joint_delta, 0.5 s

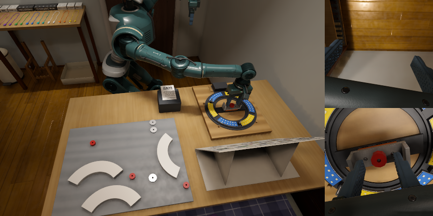R joints 88 33 -80 32 -98 93 76, 619 -408 76, 0 0 -100, -97 -23 0, 46. L joints 125 40 -96 106 -60 99 -113, 389 150 265, 0 0 -100, 0 100 0, 110. Torso joints 262. Base. Camera 277 -1088 792, -3 65 -76, 100 6 1

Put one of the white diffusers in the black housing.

R512642498713491537614500 L500500500501500500500500 B500500500
